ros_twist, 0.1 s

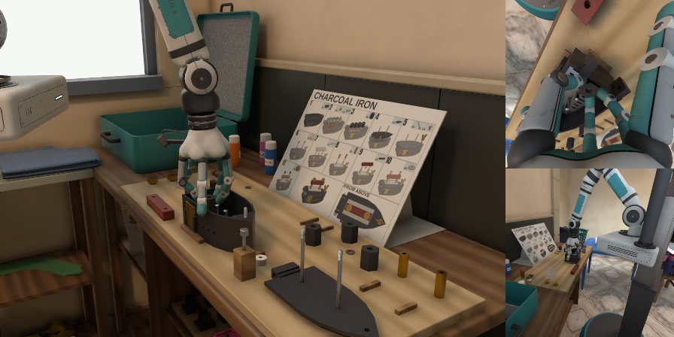R 476 57 83, 5 0 -100, 98 18 5, 26, tips 0 -22 147, 112 -36 130, 11 17 150, -13 18 150, -109 -35 133. Base. Camera 473 -900 428, 10 95 -29, 99 -10 -1

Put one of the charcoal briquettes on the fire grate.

twist: {linear: {x: 0.000, y: 0.000, z: 0.000}, angular: {x: 0.00, y: 0.00, z: 0.00}}
gripper: {position: 0.011}
thumb: {thumb_x: 0.000, thumb_y: -0.039, thumb_z: 0.015}
index: {index_x: 0.000, index_y: 0.000, index_z: 0.000}
middle: {middle_x: 0.000, middle_y: 0.000, middle_z: 0.000}
ring: {ring_x: 0.000, ring_y: 0.000, ring_z: 0.000}
little: {little_x: 0.013, little_y: 0.006, little_z: 0.013}
cmd_vel: {linear: {x: 0.000, y: 0.000}, angular: {z: 0.00}}
